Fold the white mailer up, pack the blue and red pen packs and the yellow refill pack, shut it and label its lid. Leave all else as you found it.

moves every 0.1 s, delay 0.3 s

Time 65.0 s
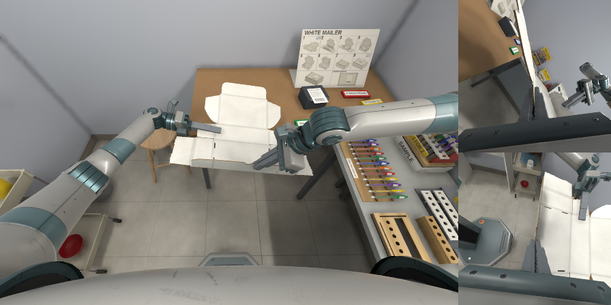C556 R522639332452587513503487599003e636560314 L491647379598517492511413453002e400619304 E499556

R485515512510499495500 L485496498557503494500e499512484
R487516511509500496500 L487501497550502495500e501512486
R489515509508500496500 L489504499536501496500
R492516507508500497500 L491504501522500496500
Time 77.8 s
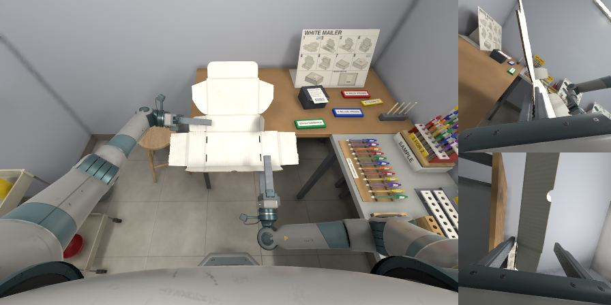C556 R534654350498471596501404471105e611636277 L482648388600506496501428430002e408618310 E499556

R500489520497499500500 L501496495510500500500
R500492512495500500500 L500495494514500500500
R500491511493500500500 L500494493517500500500
R500492512492500500497 L500494492519501500500
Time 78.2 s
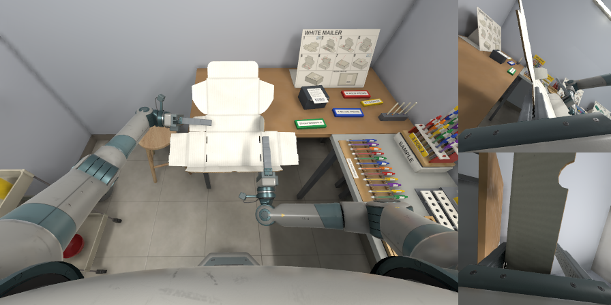C556 R533649366498471596501404471100e610631286 L483648388600506496501432427002e408619309 E499556

R500492513492500500500 L500495491521501500500e493503494
R500492514492500500500 L501494491522502500500
R500492515492500500500 L500495490522502500500
R500493514492500500500 L500495489522502500500
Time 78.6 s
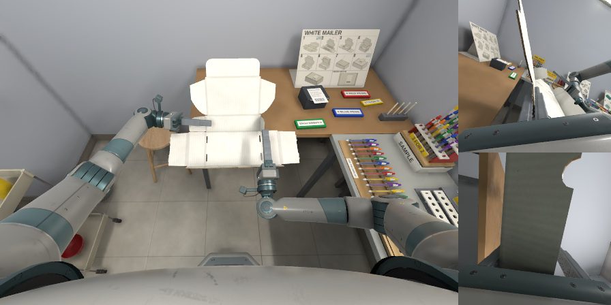C556 R533646370498479598501402479097e612629288 L483646386600507498502447415002e405621306 E499556

R500495511492500500500 L500496489522502501500
R500495508492501500500 L501497489521502501500
R500496504492501500497 L500497490520502500500
R500497502493500500500 L500498491518501500500
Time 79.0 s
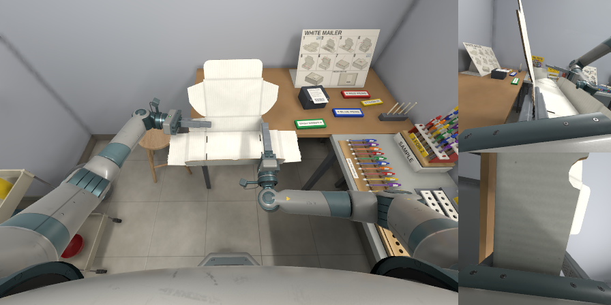C556 R533644375498488599500401488097e614627291 L483645384600508500502471404002e402623301 E499556

R500498500494500500494 L500499492515501500500
R501504500 L500499494510501501500
R500509499e498500503 L500499496
R501509500e498500502
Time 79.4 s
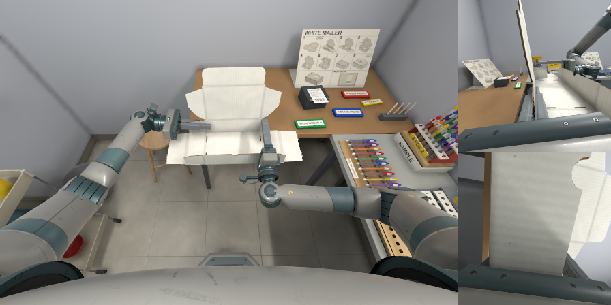C556 R533644377498497600500400497088e615625292 L483644381600508502502494400002e401626297 E499556

R500504500 L501498498501502500500
hold
R500500499499500500460
R500499499499500500460 L500499498
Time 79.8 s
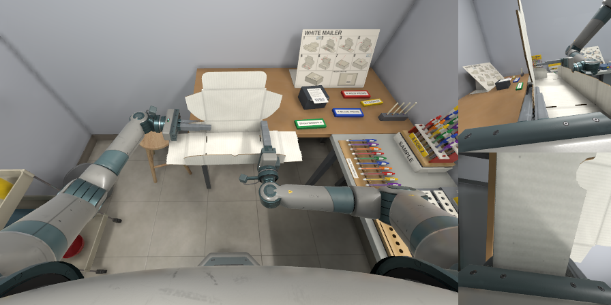C556 R533646377498499600500400499089e615625293 L483644380600508502502500400002e400627295 E499556

R500499499499500500460
R500500499500500500490
R500500499500500500490
R500500500500500499490
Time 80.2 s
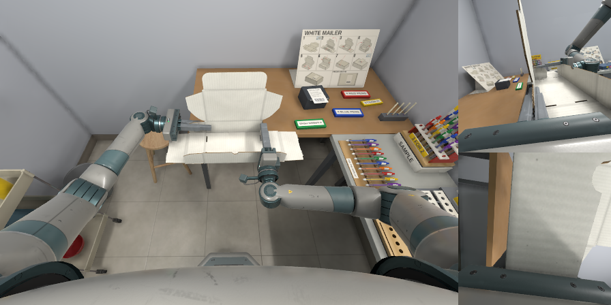C556 R533646377498500600500400500066e615624293 L483644380600509502502500400002e400627296 E499556

hold
hold
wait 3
L500498498500501500523
hold
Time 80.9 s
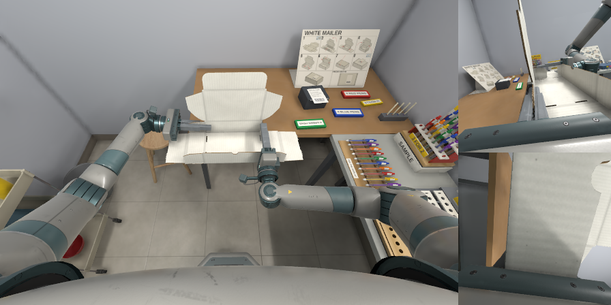C556 R533646377498499600500400499066e615625292 L483644380600509502502500400002e400627296 E499556

hold
hold
R500498499500500501500 L492498499
L477497499
L457496499e481489501
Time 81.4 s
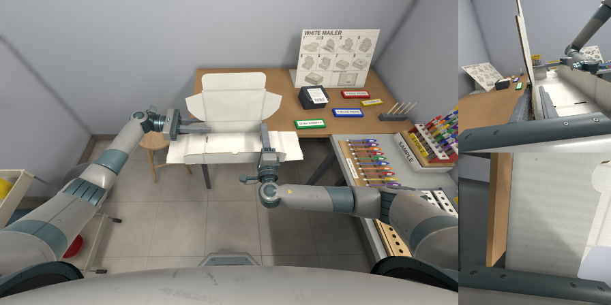C556 R533646377498500600499400500066e615625293 L483644380600509501501500400025e400627296 E499556

L441494499e475485501
L437493501500500501500e474482503
L443491506499499503500e479480507
L461494510497498509484e481480507
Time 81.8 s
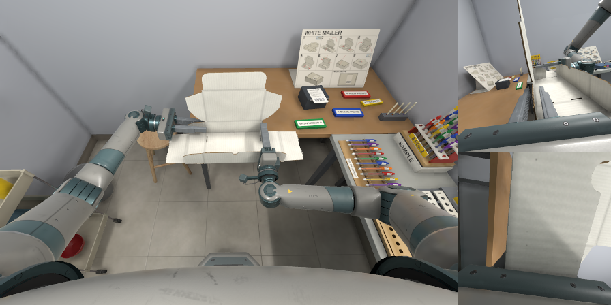C556 R533646377498500600500400500066e614624293 L476644380600509501501500400025e397625295 E499556

R501499499 L483500512494495518500e479480505
L502508512492493527487e478478504
L512510513490491532500
L519510511491491529495
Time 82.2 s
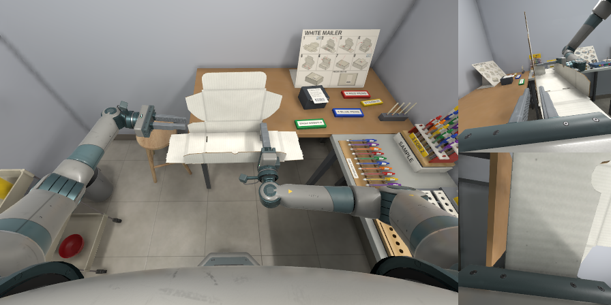C556 R533646377498500600500400500066e615625293 L455641382599515502503498400009e386617296 E499556

L527508508494494519500
L528506504498497510500
L519503501
L506500492499497503500
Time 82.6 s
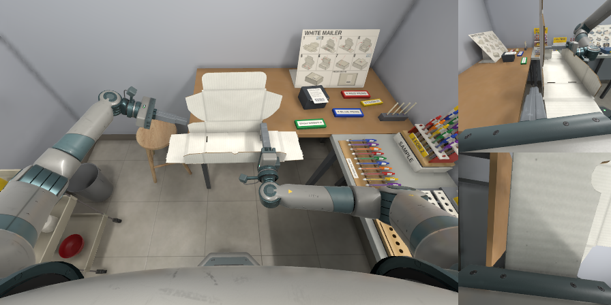C556 R533646377499500600500400500066e615624293 L458645386589545507513490401000e381611298 E499556

L496499478496494504500
L495499468493488507500
L498499466490482511500
L504499470488478512500
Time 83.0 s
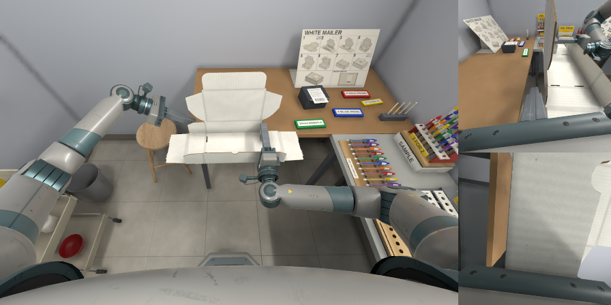C556 R533646377498500600500400500066e614624292 L465647386584554509519488402000e380610298 E499556

L508498474488475512500
L512499477488474510500
L515498479489472507500
L518498482489471505500
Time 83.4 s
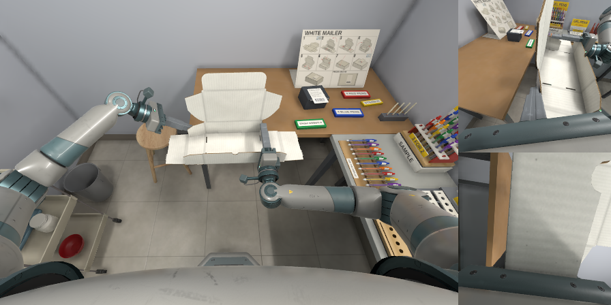C556 R533646377497500600500400500066e615624293 L465647377574564518537482409000e372608291 E499556

L520498484490471503500
L524498488490471502500
L528499492491470502500
L534498501491471502500
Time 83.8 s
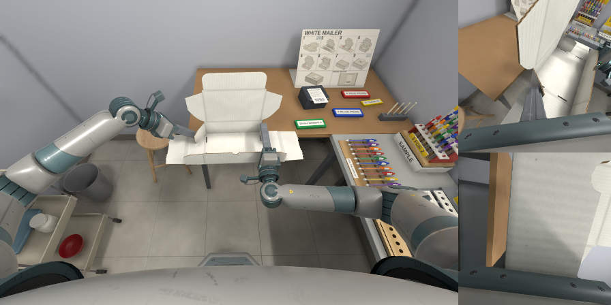C556 R533646377497500600500400500066e615624293 L470647369557576532570476433000e371608290 E499556

L539498512492472504500
L539498522493475504500
L532499529494479504500
L521499525495485503500e544498529
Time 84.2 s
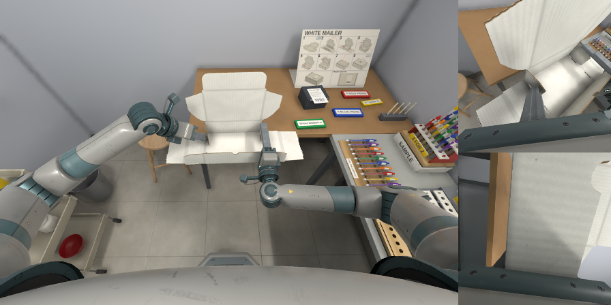C556 R534646377498500600500400500066e615624293 L480647368542581541589472465000e386616297 E499556

L510499515497491502500e524496518
L499498499500500500500
L490499483503508498500
L480499474505515497500
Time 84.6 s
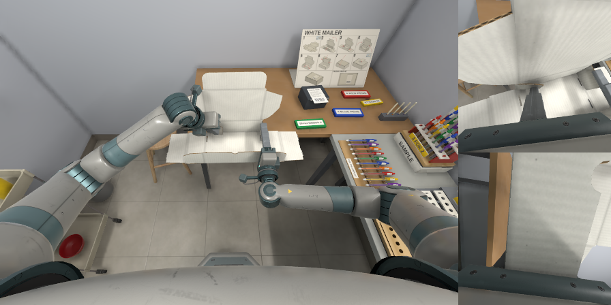C556 R533646377499500600500400500066e614625293 L489647376529585543596474487000e401618306 E499556

L472499471506518496500
L465498477506519496500
L461497483505520496500
L460493485499510496500
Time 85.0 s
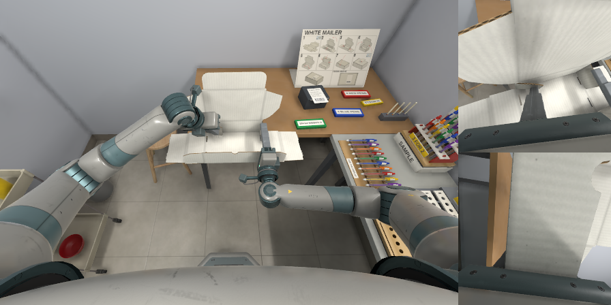C556 R533646377499500600500400500066e614625293 L487646373532584543595474482000e396617304 E499556

L461486480489492497500
L459480470482480498500
L452479460479479499500
L451484449480485499500
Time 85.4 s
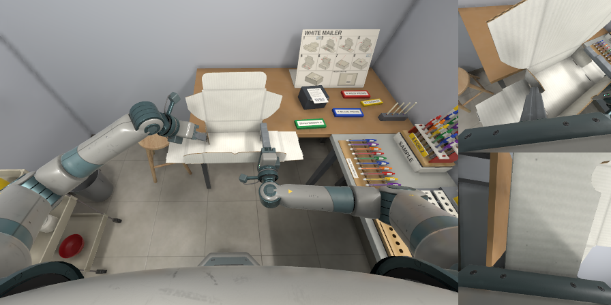C556 R533646377498500600500400500066e615624293 L473645365544581539588470462000e375611291 E499556

L460490437483492500500
L482499434486497501500
L509507443490499502500
L529513463493500502500
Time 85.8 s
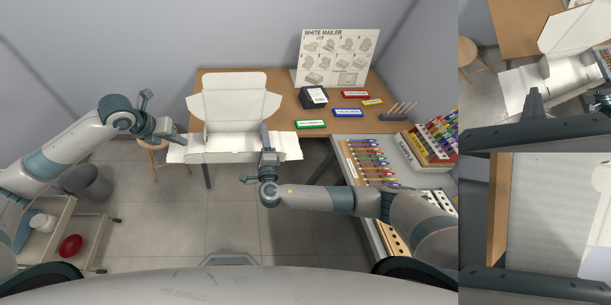C556 R533646377498500600500400500066e614624293 L459639354539587530592463488000e366606286 E499556

L539515484
L533512504497500501500
L516507520499500502500
L503503533498499503500
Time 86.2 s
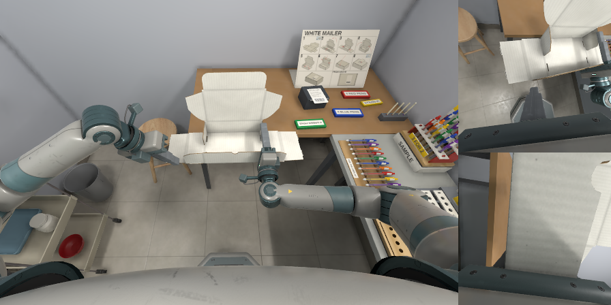C556 R534646377499500600499400500066e615625293 L458641335537591520593463495000e364605281 E499556

L501502540497499505500
L510502541495499506500
L522503538495499507500
L533503530495499508500
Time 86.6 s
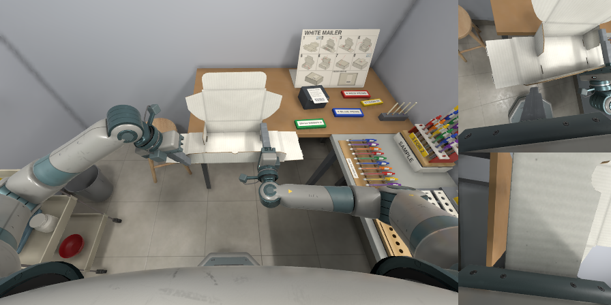C556 R533646377499500600500400500066e614624293 L465644339535592518594465497000e372610289 E499556

L541502520495499508500
L544501505494499508500e552497538
L545500490494499507500e544491534
L539500479495499506500e533490526
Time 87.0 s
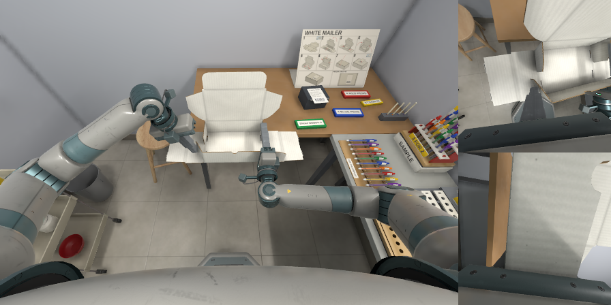C556 R534646377500500600499400500066e614625293 L471646353528595511596472500000e385609303 E499556

L529501472496500504500e521492517
L518501475e510494509
L508500483
hold
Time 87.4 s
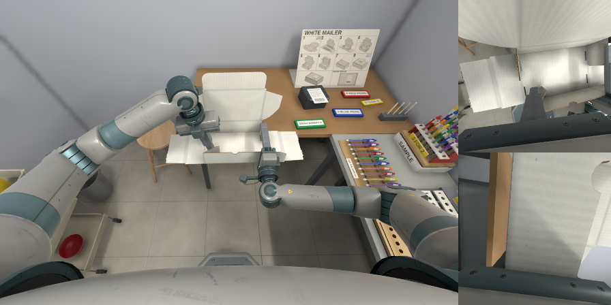C556 R533646377498500600500400500066e615624292 L486646352519598504598481503000e400607315 E499556

hold
hold
hold
L499499500
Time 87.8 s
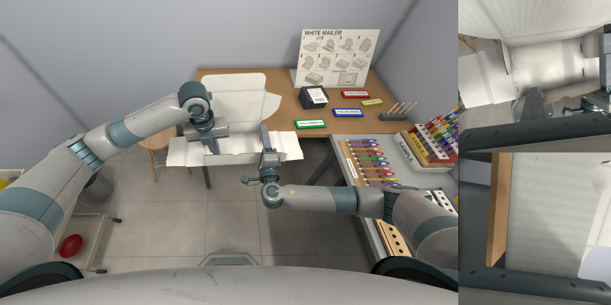C556 R533646376495500600500400500066e616623292 L491647346517599503599483503000e403605318 E499556

L494498509500500499500
L486498520501500498500
L475497526503500496500
L466497524505500494500
L460496515506501492500
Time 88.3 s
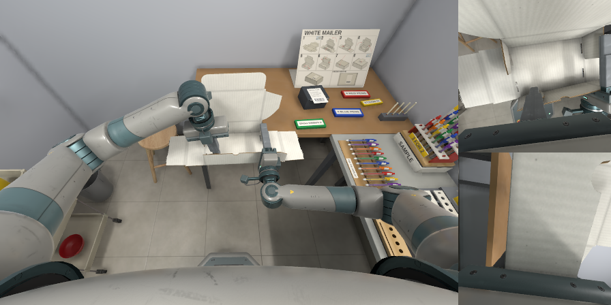C556 R533646377498500600500400500066e614624293 L489646349518598503598482503000e402605318 E499556

L455495508506501490500
L448494506504501485500
L441494508501501480500
L435500509498501477500
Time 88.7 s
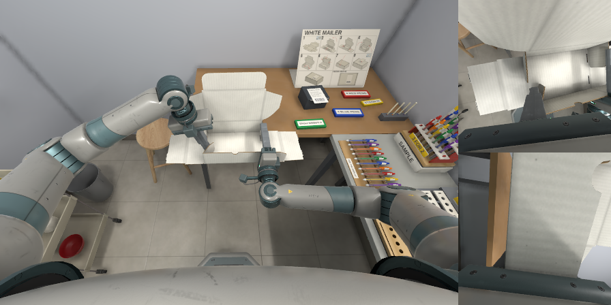C556 R533646377498500600500400500066e615624292 L479646356525597508597475501000e392603313 E499556

L433508507497501477500
L433515505496501478500
L435517503496501479500
L444515503497501482500
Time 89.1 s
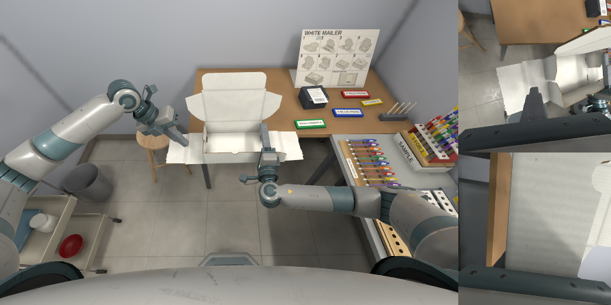C556 R533646377498500600500400500066e615624293 L455646359550587507587450500000e367601291 E499556

L455512502498500485500
L474506501499500491500
L488503499
L498500499
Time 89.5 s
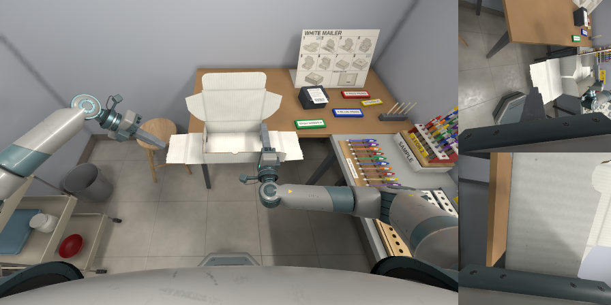C556 R534646377498500600499400500066e615624293 L436651360567574503574433501000e360601280 E499556

hold
hold
hold
hold
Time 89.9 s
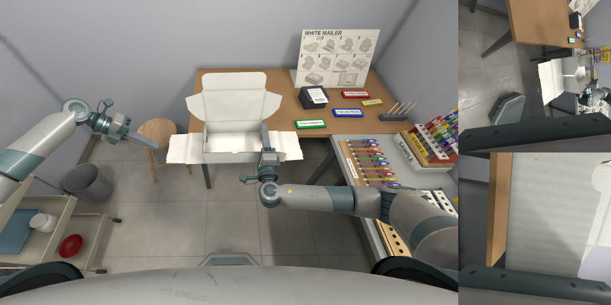C556 R533646377499500600500400500066e615624293 L431652360571570503570429502000e358601276 E499556

L502499499
hold
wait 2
L504511498
L507522498
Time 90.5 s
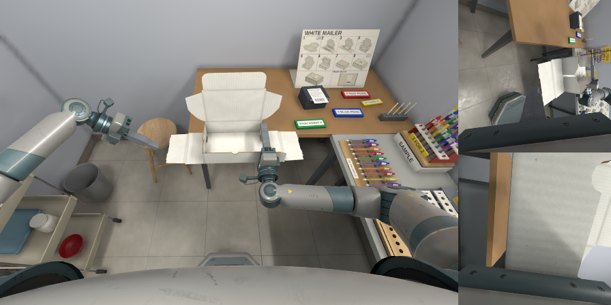C556 R533646377499500600500400500066e615625293 L431652360571570503570429502000e359601277 E499556

L513530498
L519527500500500499500
L528517500
L532505500
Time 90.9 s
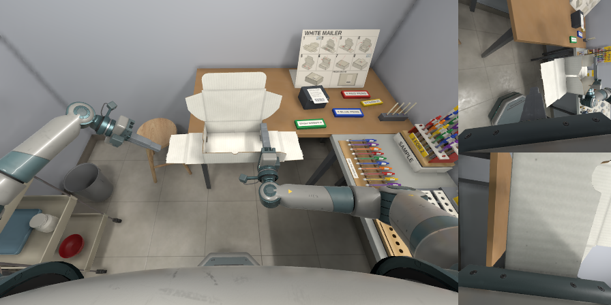C556 R533646377498500600500400500066e615625293 L433657360571570503570429502000e360603277 E499556

L525489499500500501500
L514477499
L506469499500500502500
L504467499e493485507
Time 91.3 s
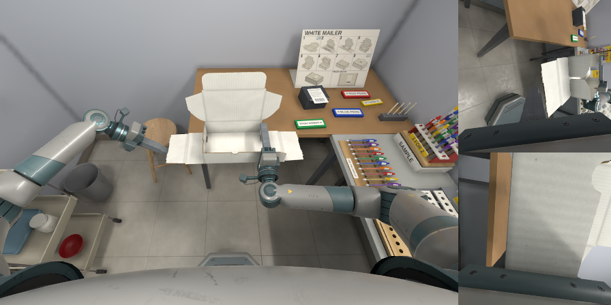C556 R533646377499500600500400500066e615625293 L442663360572570503570428502000e364608278 E499556

L506464499500500502500
L509461499500500503500
L517458499500500504500
L524457499500500504500
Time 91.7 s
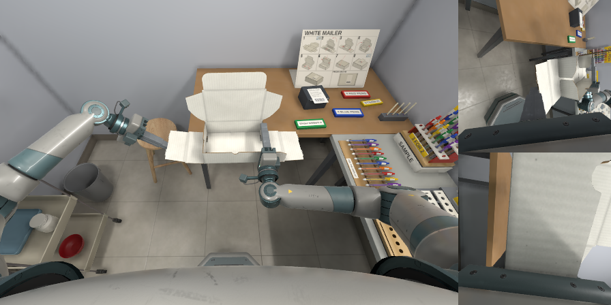C556 R534646377499500600500400500066e615624293 L444653360570571503571430502000e363605280 E499556

L531459499500500505500
L536462499500500505500
L541467500500500505500
L544472500500500505500
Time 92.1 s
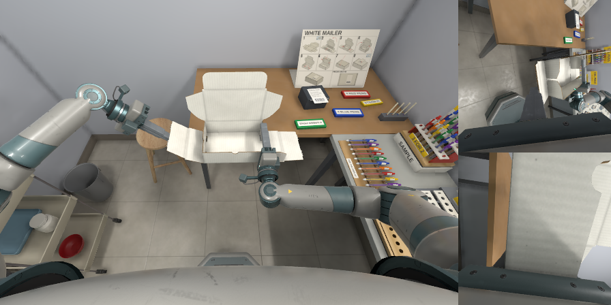C556 R533646377499500600501400500066e615625293 L450639360567575503575433503000e362600285 E499556

L548479500500501505500
L548486500500500505500
L538497499500500504500
L525507499500500503514
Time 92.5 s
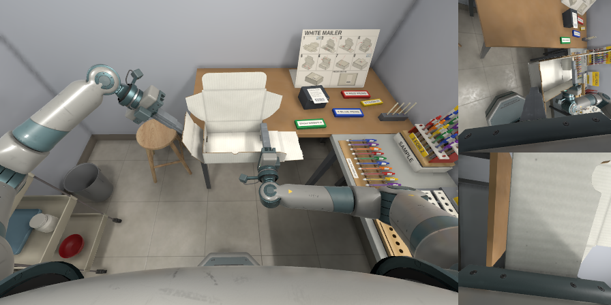C556 R534646377498500600500400500066e615624293 L464628361561579503579439503000e367597295 E499556

L515517499500500503500
L513524500500500504534
L515528499500500508500
L518526500500500512513
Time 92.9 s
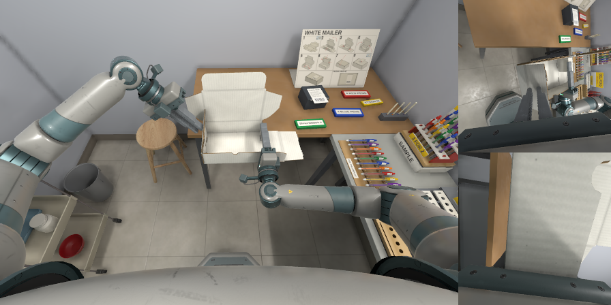C556 R533646377498500600499400500066e615624293 L476627361557582502582443503014e376597305 E499556

L514525499500500517500
L509522499500500519497
L503519499500500520500
L500517499499500521497
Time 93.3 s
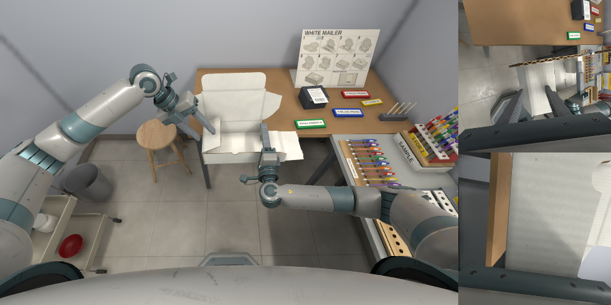C556 R534646377498500600499400500066e615624293 L481637361549587502587451503056e383600308 E499556

L499516499499500521500
L498516499500500521495
L496518499500500520500
L495519499500500517500
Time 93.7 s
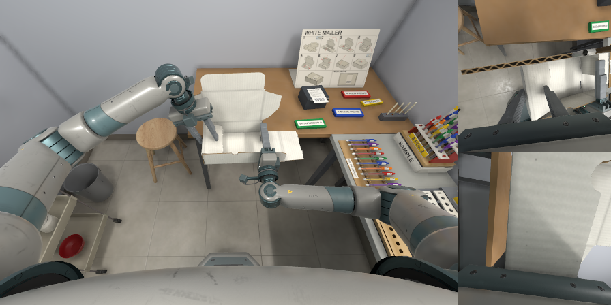C556 R533646377498500600498400500066e615624293 L482644361523597501597477503050e395597319 E499556

L495515499500500512500
hold
hold
L498500498500500500489
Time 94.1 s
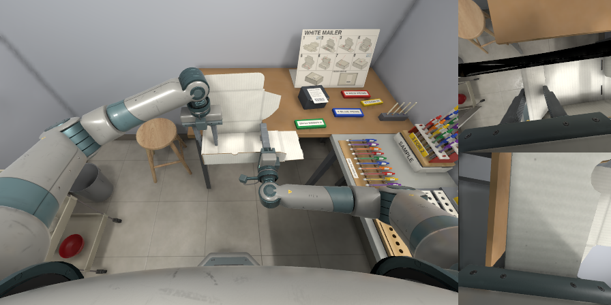C556 R533646377498500600498400500066e614624293 L481650361504600500600496504045e402596323 E499556

L499499498500500500500
hold
L500499499
hold
